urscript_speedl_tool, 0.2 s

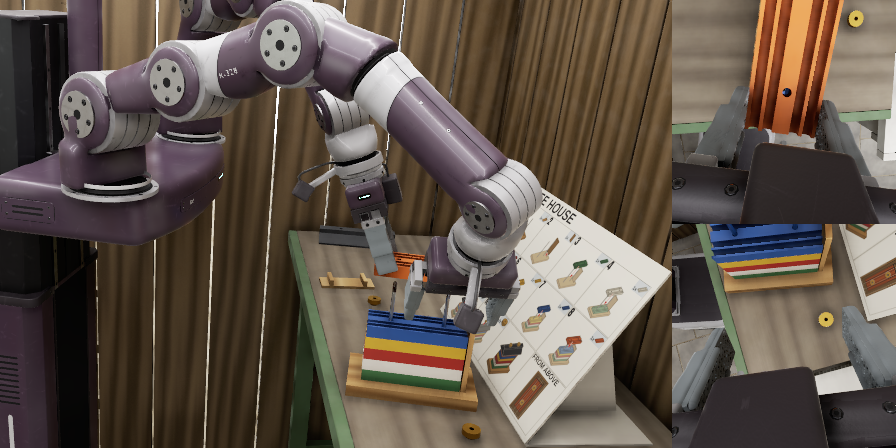R 178 353 779, 0 81 58, 100 0 1, 94. L 106 345 928, 38 92 -3, -9 1 -100, 57. Base. Camera 555, 3 31 95, 100 -9 0

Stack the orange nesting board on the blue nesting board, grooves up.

speedl(in_tool([0.000, 0.000, 0.000, 0.00, 0.00, 0.00]), a=5) # right
rq_move(0) # right
speedl(in_tool([-0.026, -0.002, 0.052, -0.02, 0.03, -0.01]), a=5) # left
rq_move(126) # left
set_base([0.000, 0.000, 0.00])
